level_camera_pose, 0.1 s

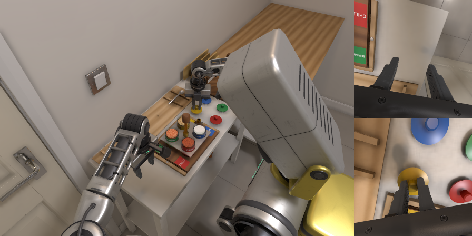R 80 739 777, 0 100 0, 99 0 -10, 16. L -117 654 397, 0 100 0, -58 1 -81, 50. Base. Camera 777, -1 72 69, 100 2 0
R520685444500600500599500490016 L471664349500600500442501419050 B500500500

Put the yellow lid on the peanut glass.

R519676442500600500599500490000
